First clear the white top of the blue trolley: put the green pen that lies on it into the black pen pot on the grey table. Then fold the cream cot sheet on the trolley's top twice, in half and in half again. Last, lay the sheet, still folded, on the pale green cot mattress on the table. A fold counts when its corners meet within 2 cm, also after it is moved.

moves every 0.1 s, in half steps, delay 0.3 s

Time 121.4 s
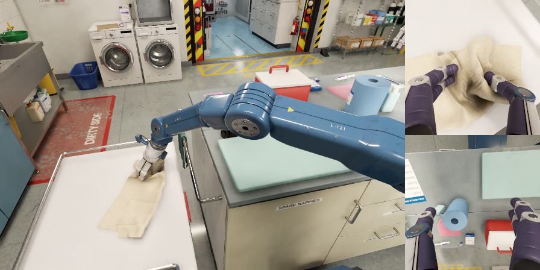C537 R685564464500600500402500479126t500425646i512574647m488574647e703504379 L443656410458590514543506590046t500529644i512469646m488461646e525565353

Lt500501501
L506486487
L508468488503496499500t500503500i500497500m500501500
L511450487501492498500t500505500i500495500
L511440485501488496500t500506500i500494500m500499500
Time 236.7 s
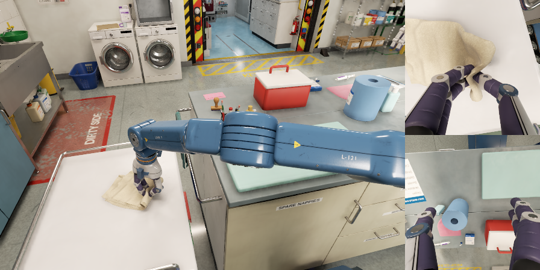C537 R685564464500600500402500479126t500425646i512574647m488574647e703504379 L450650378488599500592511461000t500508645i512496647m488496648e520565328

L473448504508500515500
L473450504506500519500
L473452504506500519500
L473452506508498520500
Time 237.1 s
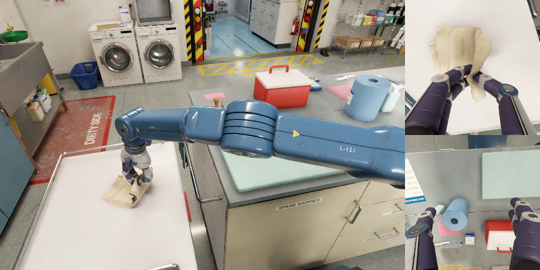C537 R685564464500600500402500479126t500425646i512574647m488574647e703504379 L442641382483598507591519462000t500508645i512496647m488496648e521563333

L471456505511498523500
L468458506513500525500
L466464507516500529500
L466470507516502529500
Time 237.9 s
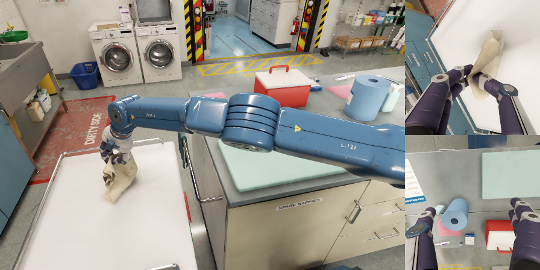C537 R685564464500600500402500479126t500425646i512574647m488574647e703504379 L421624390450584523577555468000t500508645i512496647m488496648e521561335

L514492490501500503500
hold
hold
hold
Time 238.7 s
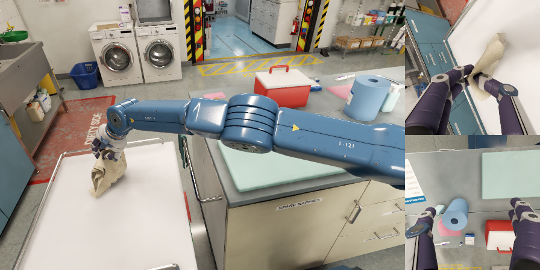C537 R685564464500600500402500479126t500425646i512574647m488574647e703504379 L416622392443578526572563470000t500508645i512496647m488496648e521562336

hold
hold
hold
hold
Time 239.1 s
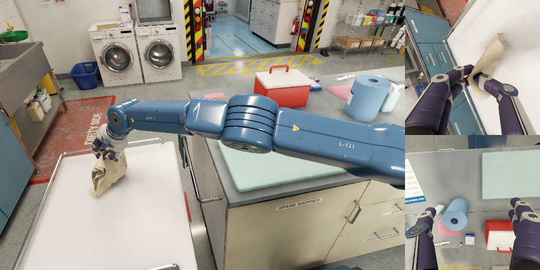C537 R685564464500600500402500479126t500425646i512574647m488574647e703504379 L416622392443578526572563470000t500508645i512496647m488496648e521562335

L530478481494498494500
L547460474486496487500
L556450471485496482500
L558450467490498480500
L548462470494500481500
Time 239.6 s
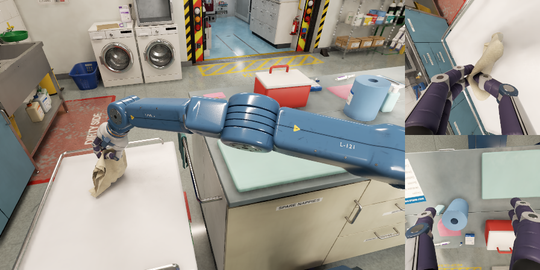C537 R685564464500600500402500479126t500425646i512574647m488574647e703504379 L418620391446581523574559469000t500508645i512496647m488496648e521561335

L536480476498502487500
L505504491503500503500
L475520504506498519500
L461524510509498529500
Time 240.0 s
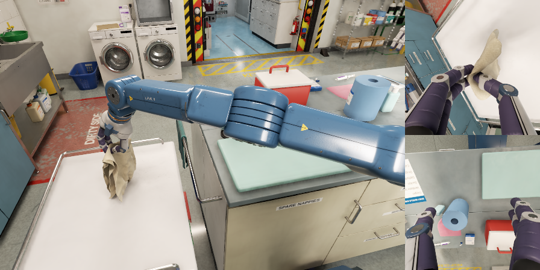C537 R685564464500600500402500479126t500425646i512574647m488574647e703504379 L427612388457588518581547466000t500508645i512496647m488496648e522556332

L458522513512500532500
L463518511509498530500
L470514507503496528500
L489506501500498519500
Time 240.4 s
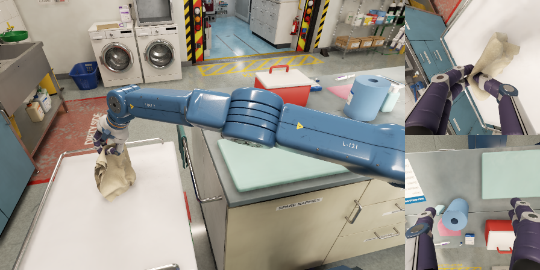C537 R685564464500600500402500479126t500425646i512574647m488574647e703504379 L419617391445581522574559469000t500508645i512496647m488496648e522558334

hold
hold
L515492486
hold
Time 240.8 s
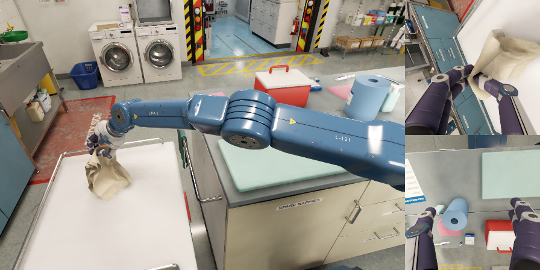C537 R685564464500600500402500479126t500425646i512574647m488574647e703504379 L411620395433571522564571470000t500508645i512496647m488496648e522563341

hold
hold
hold
hold
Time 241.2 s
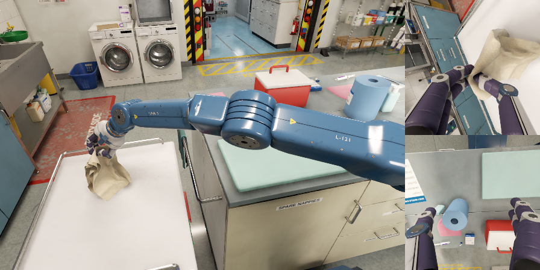C537 R685564464500600500402500479126t500425646i512574647m488574647e703504379 L411620395433570523564571470000t500508645i512496647m488496648e522563341

hold
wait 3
L529470482502500494500
L545448473501502485500
L561444464498502476500
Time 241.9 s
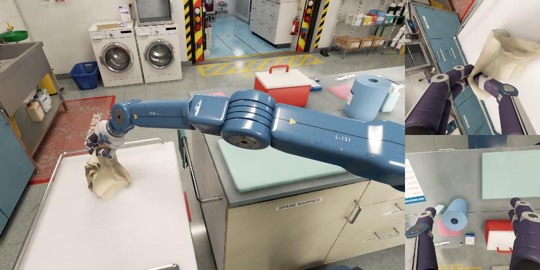C537 R685564464500600500402500479126t500425646i512574647m488574647e703504379 L411620395433570523564571470000t500508645i512496647m488496648e522563341

L574454457492500468500
L582470456488500462500
L586484457486500459500
L587492456486500461500
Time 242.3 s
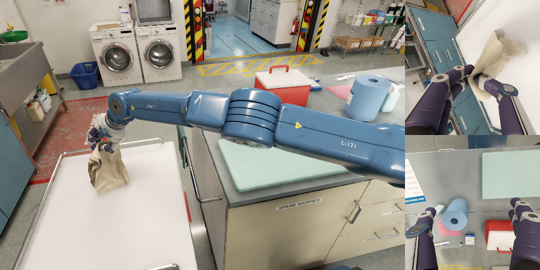C537 R685564464500600500402500479126t500425646i512574647m488574647e703504379 L418612392442578523572562469000t500508645i512496647m488496648e522557332

L583494454489500465500
L557508462491500476500
L527524477493500489500
L493540496499498504500
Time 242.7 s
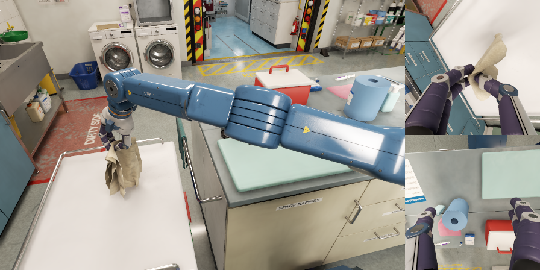C537 R685564464500600500402500479126t500425646i512574647m488574647e703504379 L433609386466593515586537464000t500508645i512496647m488496648e522554327

L467548510505498516500
L456546512511500525500
L453544514515500530500
L451530513519500536500
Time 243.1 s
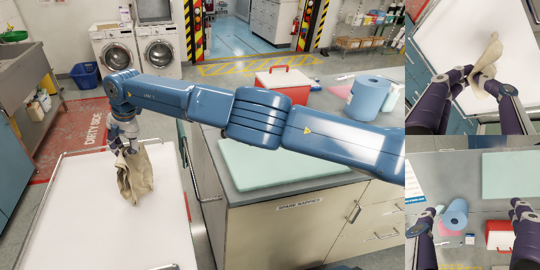C537 R685564464500600500402500479126t500425646i512574647m488574647e703504379 L435614384471595513588531464000t500508645i512496647m488496648e522555331

L446516516520500541500
L448494516516500546500
L452476517511498548500
L465460516507496542500
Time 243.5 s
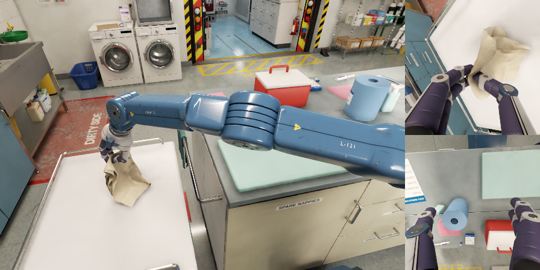C537 R685564464500600500402500479126t500425646i512574647m488574647e703504379 L422624390453586521579552467000t500508645i512496647m488496648e521561335

L478454509501494534500
L496468499500496519500
L509484492
hold
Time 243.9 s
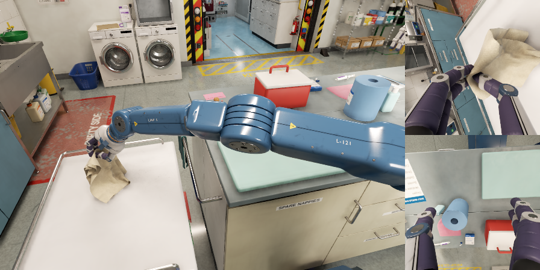C537 R685564464500600500402500479126t500425646i512574647m488574647e703504379 L408620396427563526557578473000t500508645i512496647m488496648e522564340

hold
hold
hold
L517492487
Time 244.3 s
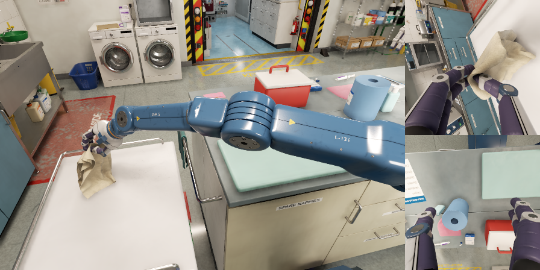C537 R685564464500600500402500479126t500425646i512574647m488574647e703504379 L406618397423559525553580473000t500508645i512496647m488496648e522564341

L517490487
hold
L517494487499500502500
hold
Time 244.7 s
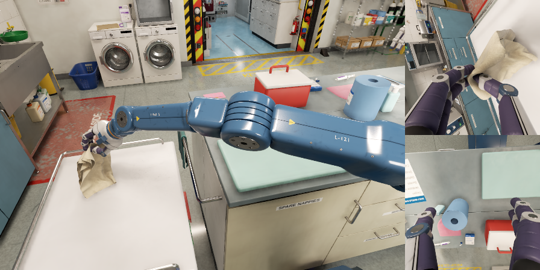C537 R685564464500600500402500479126t500425646i512574647m488574647e703504379 L406617397423559525553581474000t500508645i512496647m488496648e522564341

hold
hold
hold
hold
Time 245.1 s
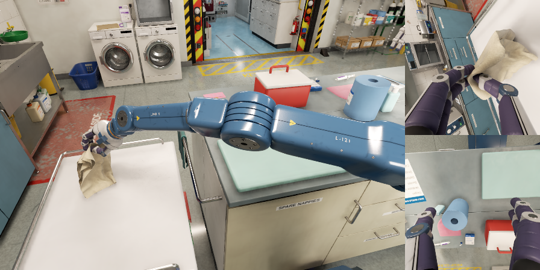C537 R685564464500600500402500479126t500425646i512574647m488574647e703504379 L406617396423558525553581473000t500508645i512496647m488496648e522564340

hold
hold
hold
hold
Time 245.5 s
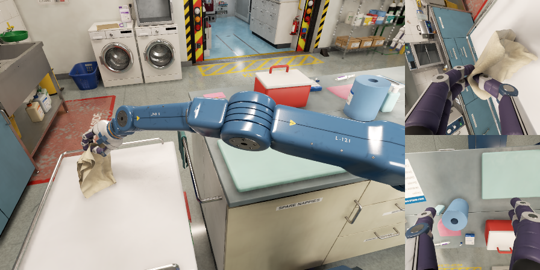C537 R685564464500600500402500479126t500425646i512574647m488574647e703504379 L406617397423558525553581473000t500508645i512496647m488496648e522564340

hold
hold
hold
hold
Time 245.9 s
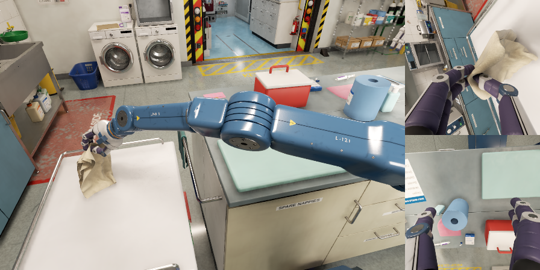C537 R685564464500600500402500479126t500425646i512574647m488574647e703504379 L406617397423558525553581473000t500508645i512496647m488496648e522564340

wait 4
L518494485501500498500
L530502479502502488500
L548510472500502475500
L560508466496502469500
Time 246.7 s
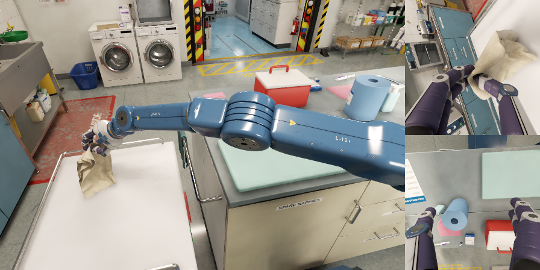C537 R685564464500600500402500479126t500425646i512574647m488574647e703504379 L406617397423558525553581473000t500508645i512496647m488496648e522564340

L565504463490502467500
L567502464491500465500
L567506466491500465500
L565510465493502466500
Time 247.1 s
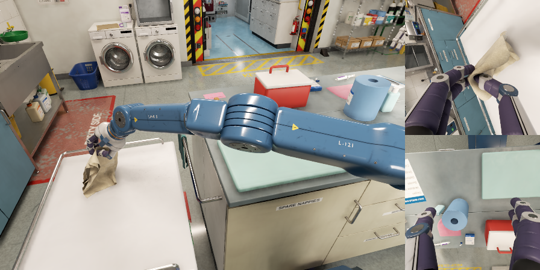C537 R685564464500600500402500479126t500425646i512574647m488574647e703504379 L412620394433570526564572472000t500508645i512496647m488496648e521562335

L563516462492502468500
L556522464493500477500
L549524468496498488500
L534514474
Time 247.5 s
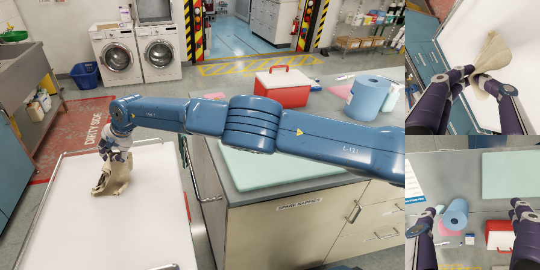C537 R685564464500600500402500479126t500425646i512574647m488574647e703504379 L424623389453586522579552467000t500508645i512496647m488496648e521560331

L522502480
hold
hold
hold
